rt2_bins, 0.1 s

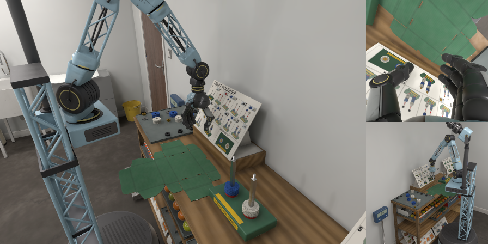R 532 -235 200, -1 0 -100, -36 93 0, 66, tips 0 -46 176, 30 43 178, 0 44 179, -30 43 178. Base. Camera -86 -1053 740, 48 75 -45, 83 -56 -5

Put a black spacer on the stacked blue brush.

0 132 145 122 128 128 132 143 128 128 128 128 128 128 128 128 128 128 128 128 128 128 128
